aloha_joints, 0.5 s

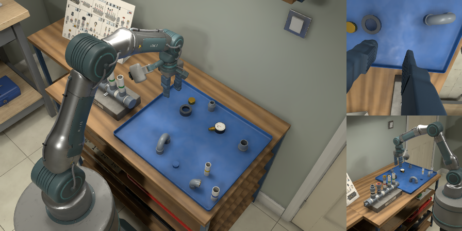R joints -2 27 94 -1 64 -79, 574 18 186, -9 -2 -100, -99 15 8, 45. Torso joints 96. Base. Camera -138 -607 1209, 48 40 -78, 65 -76 1
[-0.042, 0.478, 1.634, -0.021, 1.115, -1.372, 0.50, 0.096, 0.000, 0.000, 0.000]

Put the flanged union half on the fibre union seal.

[0.175, 0.578, 1.572, -0.026, 1.039, -1.536, 0.53, 0.096, 0.000, 0.000, 0.000]
